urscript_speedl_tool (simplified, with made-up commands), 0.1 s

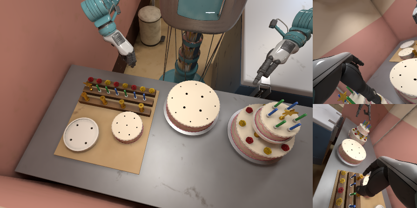R -120 599 501, 0 100 0, 71 0 -70, 23, tips 15 20 124, 16 73 126, 6 44 74. L 354 540 384, -35 88 -32, 52 47 72, 71, tips 15 12 123, 15 -104 124, 6 -44 75. Base. Camera 842, 0 89 45, 100 0 0

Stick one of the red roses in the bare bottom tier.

right: speedl(in_tool([0.001, 0.001, 0.091, 0.00, 0.00, 0.00]), a=5)
right: rq_move(193)
right: set_thumb([0.000, 0.000, 0.000])
right: set_index([0.000, 0.000, 0.000])
right: set_middle([0.000, 0.000, 0.000])
left: speedl(in_tool([-0.010, 0.047, 0.089, 0.00, 0.00, 0.00]), a=5)
left: rq_move(66)
left: set_thumb([0.000, 0.000, 0.000])
left: set_index([0.000, 0.000, 0.000])
left: set_middle([0.000, 0.000, 0.000])
set_base([0.000, 0.000, 0.00])
